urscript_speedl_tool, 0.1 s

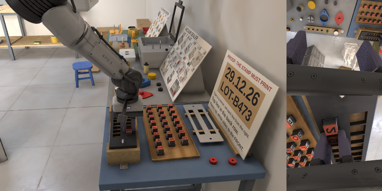R -51 464 645, 0 100 0, -100 0 -9, 17. L 135 63 1083, 0 100 0, 3 0 -100, 94. Base. Camera 546, 0 48 88, 100 0 0

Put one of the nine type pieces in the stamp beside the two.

speedl(in_tool([0.000, 0.000, 0.000, 0.00, 0.00, 0.00]), a=5) # right
rq_move(166) # right
speedl(in_tool([0.000, 0.000, 0.000, 0.00, 0.00, 0.00]), a=5) # left
rq_move(0) # left
set_base([0.000, 0.000, 0.00])
